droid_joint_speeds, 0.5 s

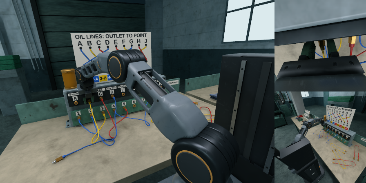R joints 72 48 58 -10 50 24, 248 -642 174, 0 -44 -90, -100 1 -1, 30. Torso joints 499. Base. Camera 294 176 452, -38 -87 -30, -91 42 -5

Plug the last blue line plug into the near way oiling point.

[-0.04, -0.43, 0.63, 0.22, -0.23, -0.51, 0.67, 0.000, 0.000, 0.000, -0.002]
